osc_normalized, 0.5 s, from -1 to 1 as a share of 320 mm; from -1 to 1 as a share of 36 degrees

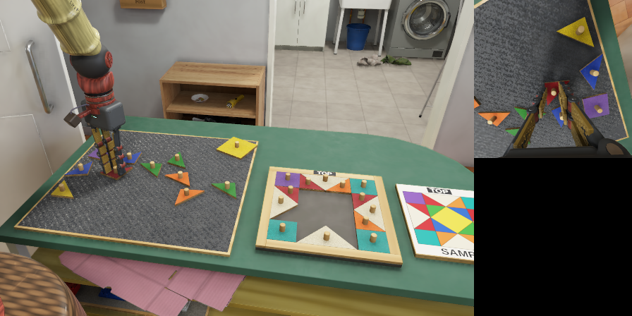R 597 79 887, 0 0 -100, 34 94 0, 26. Camera -114 -405 1430, 82 19 -55, 22 -98 -1

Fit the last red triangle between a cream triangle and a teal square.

[0.000, 0.000, 0.000, 0.000, 0.000, 0.000, 0.87]
